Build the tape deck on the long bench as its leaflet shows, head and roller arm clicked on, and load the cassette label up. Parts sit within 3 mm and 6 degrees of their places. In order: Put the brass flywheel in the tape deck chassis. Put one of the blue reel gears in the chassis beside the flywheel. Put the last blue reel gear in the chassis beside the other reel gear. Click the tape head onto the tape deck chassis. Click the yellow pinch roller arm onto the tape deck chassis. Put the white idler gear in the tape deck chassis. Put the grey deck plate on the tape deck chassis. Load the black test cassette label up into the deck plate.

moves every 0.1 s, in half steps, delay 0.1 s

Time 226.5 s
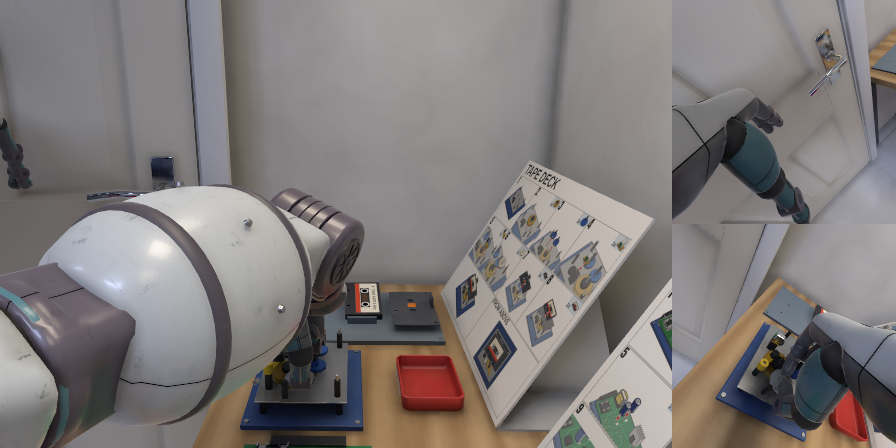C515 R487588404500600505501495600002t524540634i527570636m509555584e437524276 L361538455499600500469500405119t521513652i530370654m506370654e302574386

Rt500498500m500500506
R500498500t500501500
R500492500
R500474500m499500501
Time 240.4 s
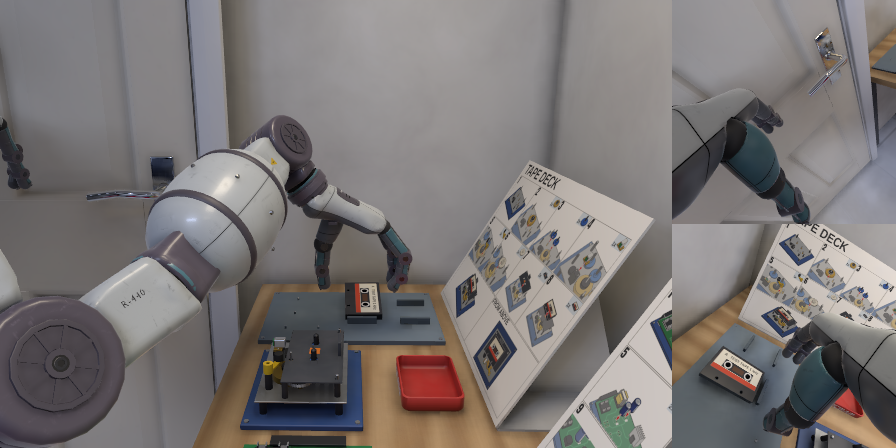C515 R507576461504599513600496500091t521502653i530613655m506613654e436557349 L361538455499600500469500405119t521513652i530370654m506370654e302574386

R512528571510500501500
R509534553
R504534533504500499500
R502526520
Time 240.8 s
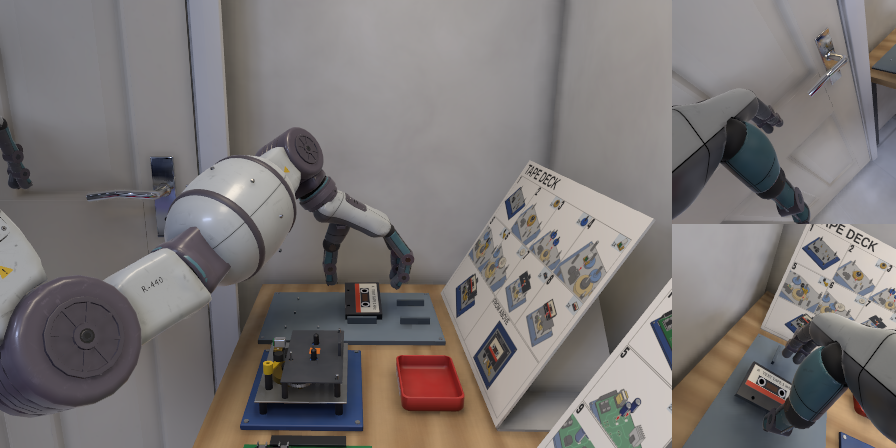C515 R509582477502598519600498500091t521502653i530613655m506614654e434558363 L361538455499600500469500405119t521513652i530370654m506370654e302574386

R502514507
R499504502503500499500
hold
hold
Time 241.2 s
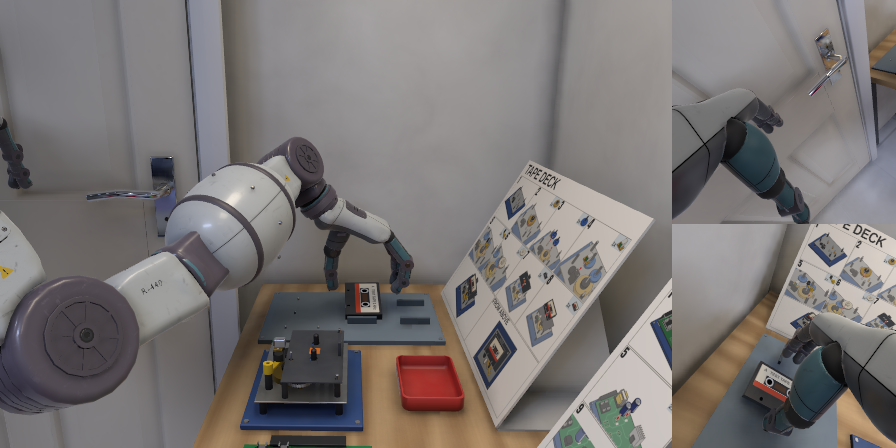C515 R510584478503598520600497500091t521502653i530613655m506614654e433558363 L361538455499600500469500405119t521513652i530370654m506370654e302574386

R500518500502500501500t500502500i500498500m500498500e499502491
R498534499504500501500t500505500i500495500m500495500e493506487
R499536497t500505500m500495500e491508489
R501524498t500505500i500495500m500495500
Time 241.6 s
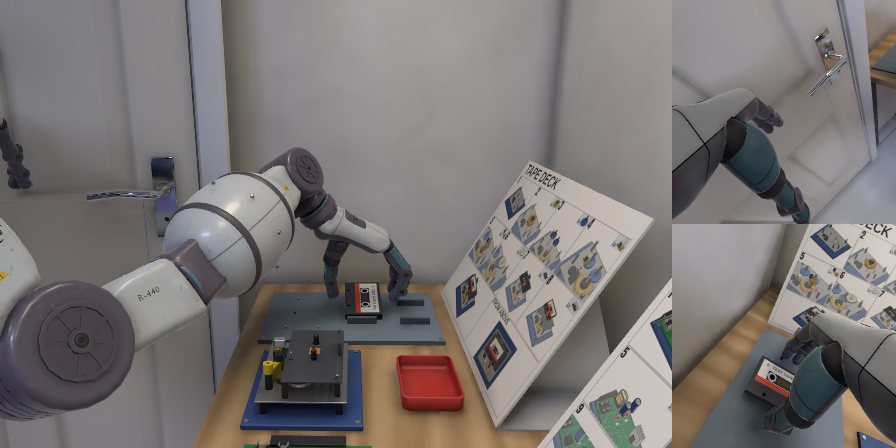C515 R509588478503598521600497500085t521505653i530610655m506610654e433559362 L361538455499600500469500405119t521513652i530370654m506370654e302574386

R500514500t500505500i500495500m500495500
Ri500495500m500495500
Rt500504500i500495500m500495500
Rt500504500i500495500m500495500
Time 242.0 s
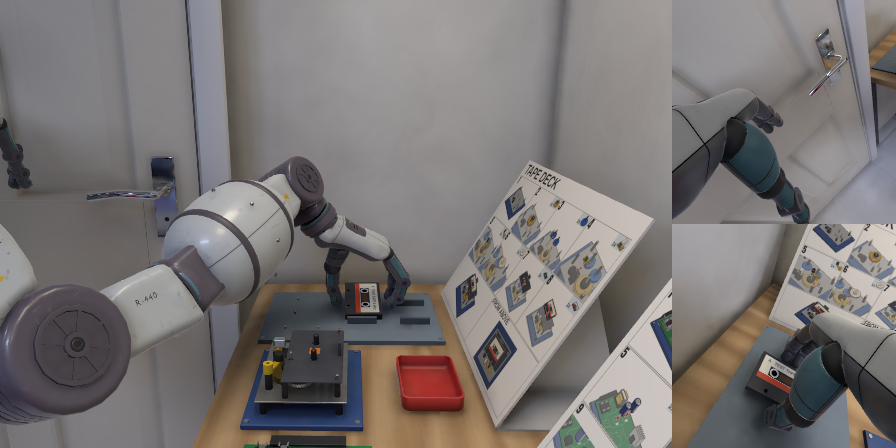C515 R510591478503598521600497500074t521510653i530604655m506604654e432559362 L361538455499600500469500405119t521513652i530370654m506370654e302574386

Rt500504500i500495500m500495500
Rt500504500i500495500m500495500
Rt500504500i500495500m500495500
Rt500504500i500495500m500495500
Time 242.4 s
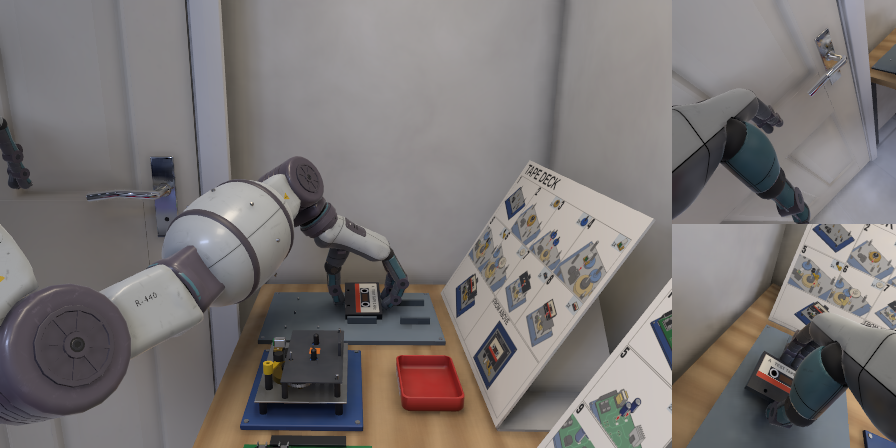C515 R510591478503598521600497500063t521515653i530598655m506598654e432559362 L361538455499600500469500405119t521513652i530370654m506370654e302574386

Rt500501500i500499500m499500500
Rt500506500i500497500m500499500
Rt501512499i500494499m500498499
R499496502492500500500t501515499i500492499m500496499
R501490504484500499500
